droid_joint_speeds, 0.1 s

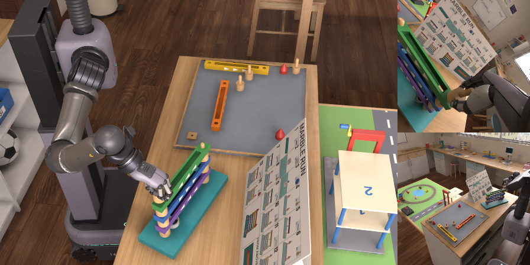R joints 147 112 81 92 -109 -96 -4, 309 -577 1032, 1 1 -100, 93 -36 0, 25, tips 14 21 105, 17 59 106, 2 56 105, -9 34 56. Torso joints 711. Base. Camera 436 -1287 1961, -2 70 -71, 100 -1 -3

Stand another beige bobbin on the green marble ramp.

[-0.02, 0.07, -0.02, 0.04, -0.01, 0.04, -0.01, 0.88, 0.000, 0.000, 0.000, 0.000, 0.000, 0.000, 0.000, 0.000, 0.000, 0.000, 0.000, 0.000, 0.000, 0.000, 0.000, 0.00]
